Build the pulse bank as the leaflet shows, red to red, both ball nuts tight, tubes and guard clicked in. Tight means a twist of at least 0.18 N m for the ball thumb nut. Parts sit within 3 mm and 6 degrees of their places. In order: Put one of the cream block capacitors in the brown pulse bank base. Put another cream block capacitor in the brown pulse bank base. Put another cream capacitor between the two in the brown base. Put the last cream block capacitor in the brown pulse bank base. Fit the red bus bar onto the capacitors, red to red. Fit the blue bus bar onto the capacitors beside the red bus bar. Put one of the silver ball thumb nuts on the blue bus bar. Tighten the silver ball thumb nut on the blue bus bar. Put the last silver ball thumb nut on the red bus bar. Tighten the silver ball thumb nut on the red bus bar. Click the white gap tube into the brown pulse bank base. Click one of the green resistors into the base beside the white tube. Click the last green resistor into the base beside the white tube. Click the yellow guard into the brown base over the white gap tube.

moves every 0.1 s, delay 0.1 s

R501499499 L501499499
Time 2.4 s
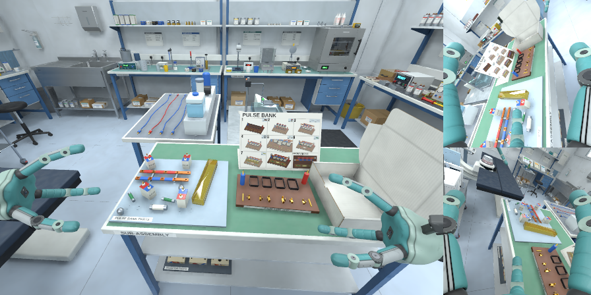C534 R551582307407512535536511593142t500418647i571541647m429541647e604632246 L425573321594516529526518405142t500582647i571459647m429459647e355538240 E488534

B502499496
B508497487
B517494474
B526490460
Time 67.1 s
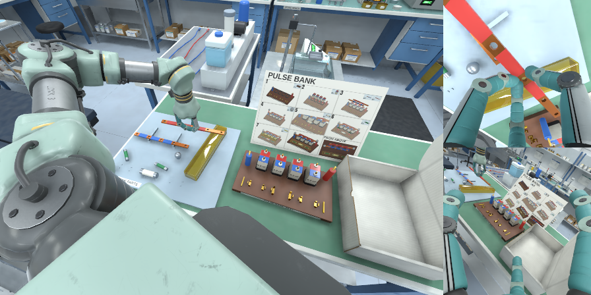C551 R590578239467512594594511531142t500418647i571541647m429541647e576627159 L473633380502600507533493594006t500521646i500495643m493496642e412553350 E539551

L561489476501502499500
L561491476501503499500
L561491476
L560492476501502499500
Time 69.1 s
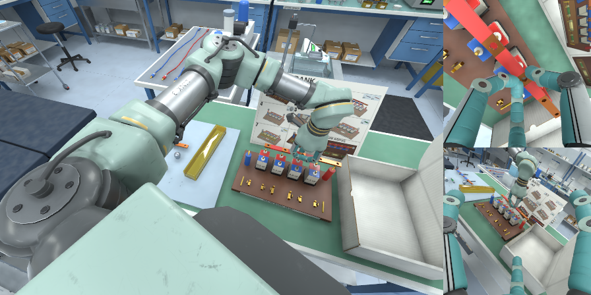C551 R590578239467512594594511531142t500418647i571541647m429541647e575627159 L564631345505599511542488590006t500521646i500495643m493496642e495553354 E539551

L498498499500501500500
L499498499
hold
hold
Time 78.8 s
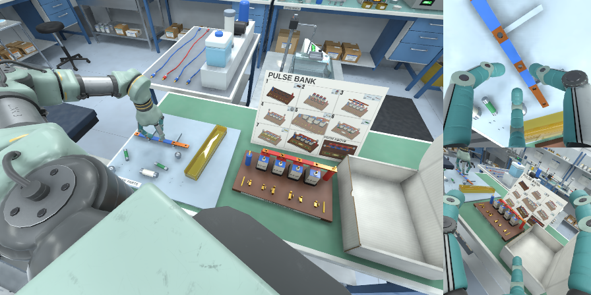C551 R590577240467512594594511531142t500418647i571541647m429541647e576627159 L431644384501600504530496595039t500527646i524486647m476486646e389557331 E539551

L500514498501500500500
L500517498
L499516497
L500512498
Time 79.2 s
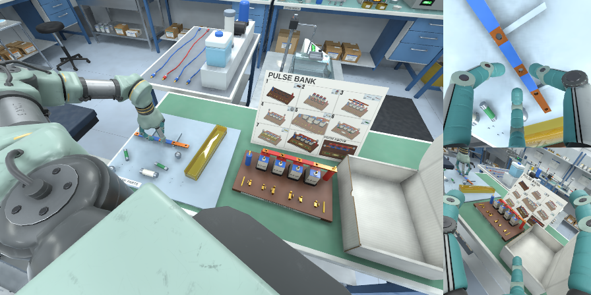C551 R590577240467512594594511531142t500418647i571541647m429541647e576627159 L431648383501600505530495595039t500527646i524486647m476486646e390557333 E539551

L500508498
L500506499
hold
hold
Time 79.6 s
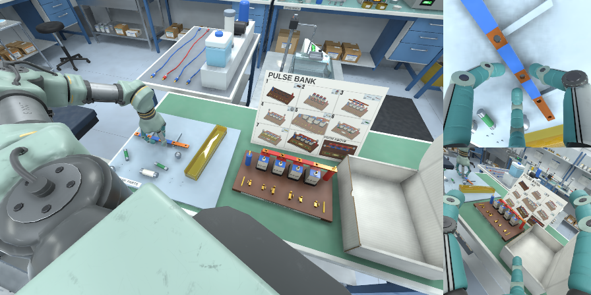C551 R590577240467512594594511531142t500418647i571541647m429541647e576627159 L431653383502600505530495595039t500527646i524486647m476486646e391558334 E539551

hold
Lt500497501i496503500m503502501
Lt500496501i495503500
Lt500495500m504502500
Lt500494500i495503500m505503500
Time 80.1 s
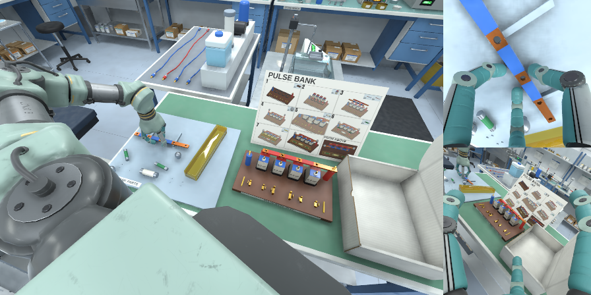C551 R590577240467512594594511531142t500418647i571541647m429541647e576627159 L431653383502600505530495595034t500525647i521488647m478487647e391558334 E539551

Lt500494500i495503500m505503500
Lt500499500i495503500m505503500
Li495503499m505503499
Li494504499m503502499
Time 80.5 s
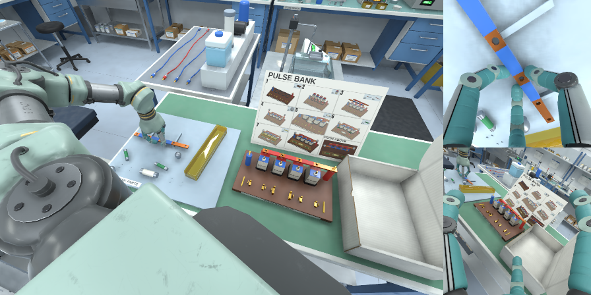C551 R590577240467512594594511531142t500418647i571541647m429541647e576627159 L431653383502600505530495595024t500520647i516490647m483490647e391558334 E539551

Li494504499m500500499
Lt500492497i493504496m506504497
Lt500480490i481512486m521512487
Lt500470483i471519475m531518476
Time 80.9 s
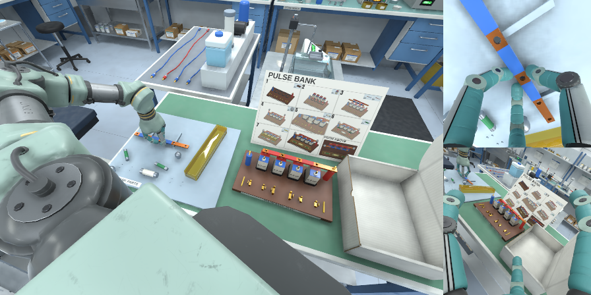C551 R590577240467512594594511531142t500418647i571541647m429541647e576627159 L431653383502600505530495595018t500521647i511492647m485492646e391558334 E539551

Lt500469481i471520472m530519473
Lt500469480i474519474m525518477
Li476519477m523517479
hold
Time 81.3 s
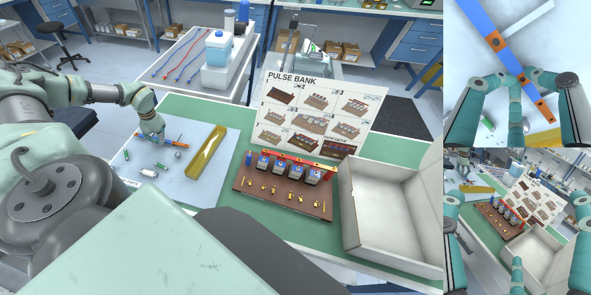C551 R590577239467512594594511531142t500418647i571541647m429541647e576627159 L431653383502600505530495595006t500519646i503494642m496494641e391558334 E539551

Li477519477
hold
L500496499
L501487498500501500500
L503476498500504500500t500469480m522518478
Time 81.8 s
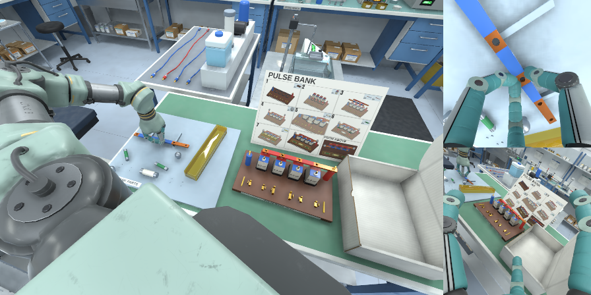C551 R590577239467512594594511531142t500418647i571541647m429541647e576627159 L431653383501600505530495595006t500519646i503494642m496494641e391558334 E539551

L512465495500511500500
L523460492499519501500
L533463489499525502500
L540469487499528502500i478520478
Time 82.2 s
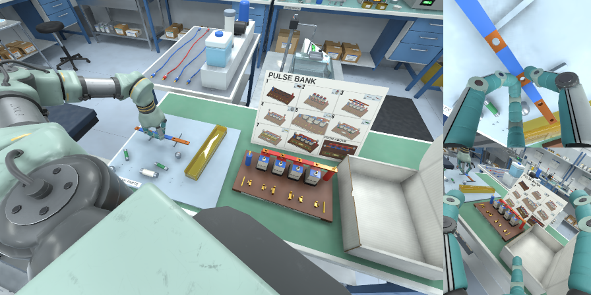C551 R590577239467512594594511531142t500418647i571541647m429541647e576627159 L435643382502600504541495591006t500519646i503494642m496494641e390557332 E539551

L542476486498529502500
L542481486498529501500
L540485487498529501500m521519479
L539487487498529501500
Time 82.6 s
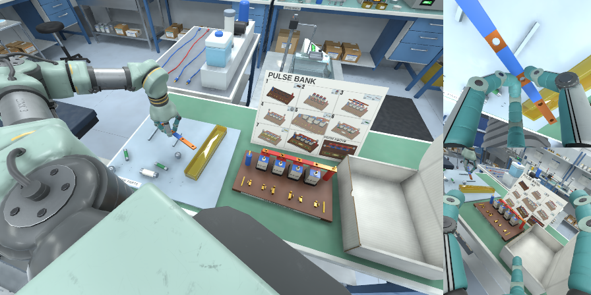C551 R590577240467512594594511531142t500418647i571541647m429541647e576627159 L449634377500600502571498571006t500519646i503494642m496494641e394556337 E539551

Re500500499 L538488488498530501500e524492521
L537490488498530500500e526491520
L536491488498529500500
L535492488498529500500
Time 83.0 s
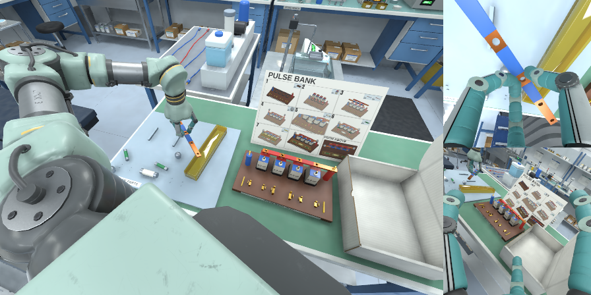C551 R590577239467512594594511531142t500418647i571541647m429541647e576627159 L463631373500600499592501540006t500519646i503494642m497494641e402553343 E539551

L535492488498529500500i479520479m521519479
L534492489498530500500
L534493489498529499500
L534494489497529499500
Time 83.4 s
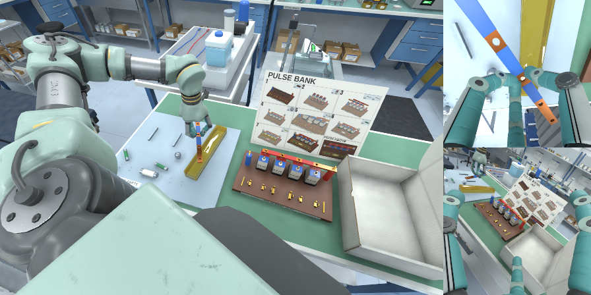C551 R590577239467512594594511531142t500418647i571541647m429541647e576627159 L475629369499600497600502504005t500519646i503494642m497495641e412551350 E539551

L534495488497529499500
L533495489497530499500i480520480m520520479
L533495489498529499500
L533495489498529498500e536492512
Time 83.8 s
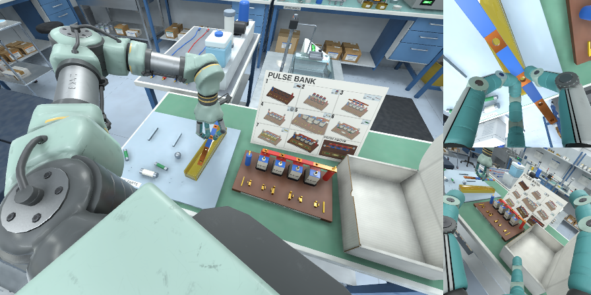C551 R590577239467512594594511531142t500418647i571541647m429541647e576627159 L488627365498600494594500467005t500519646i503494642m497495641e422549355 E539551

L534496488498529498500
L533496489497529498500
L534497489497529498500
L534497489497529498500t500468479i476518476
